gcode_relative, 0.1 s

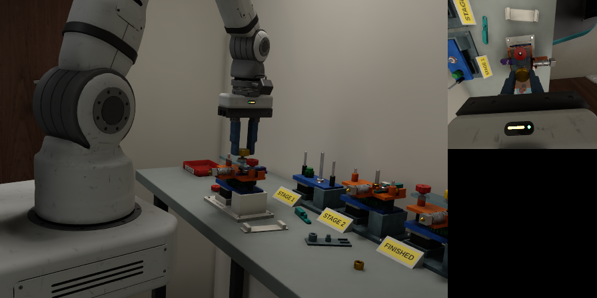R 469 103 140, -1 0 -100, -98 22 1, 28. Base. Camera -233 -660 349, 63 75 -20, 77 -64 5

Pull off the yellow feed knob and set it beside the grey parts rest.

G91 G1 X0.2 Y0.0 Z7.9 A0.0 B0.0 C0.0 S0.0
